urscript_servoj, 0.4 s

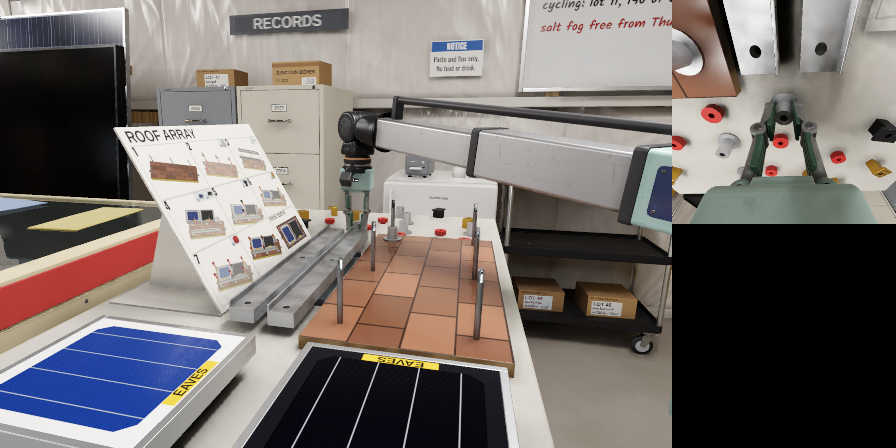R joints -49 96 229 236 0 -96 49, 649 698 911, 0 0 -100, 0 100 0, 21. Torso joints 557. Base. Camera -409 461 1157, 94 26 -22, 26 -96 0
servoj([-0.8606, 1.6699, 0.229, 0.236, 0.0026, -1.6702, 0.8612])
rq_move(200)
set_torso([0.557])
set_base([0.000, 0.000, 0.0000])

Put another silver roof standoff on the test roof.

servoj([-0.8832, 1.7516, 0.217, 0.223, 0.0026, -1.7515, 0.8840])
rq_move(224)
